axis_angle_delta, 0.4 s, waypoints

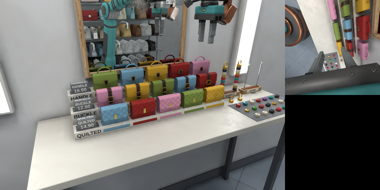R 695 -203 329, 0 -1 -100, 100 -4 0, 48. Base. Camera 77 345 436, 84 -37 -40, -41 -91 -1

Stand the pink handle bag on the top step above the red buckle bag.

position: -1.0 2.5 0.4; rotation: 0.72 0.67 0.17 0.3
base: 0.0 0.0 0.0
